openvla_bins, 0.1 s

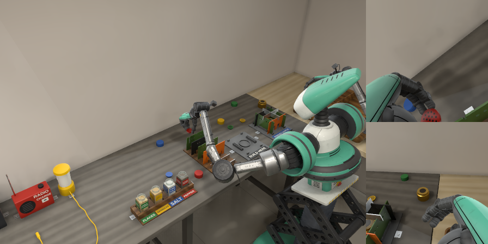R 765 -179 1921, -52 84 15, -51 -45 73, 60, tips 16 9 125, 24 84 125, 6 84 125, -10 41 66, -22 39 59. L 37 39 1733, 1 83 55, 62 43 -65, 28, tips 16 -24 124, 24 -66 125, 6 -67 126, -9 -41 57, -21 -40 52. Base. Camera 1130, 0 -83 -56

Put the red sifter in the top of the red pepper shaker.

128 128 128 128 128 128 161 128 128 128 128 128 128 128 128 128 128 128 128 128 128 128 125 138 110 128 128 128 35 127 128 128 128 128 128 128 128 128 127 127 128 128 127 127 128 128 128
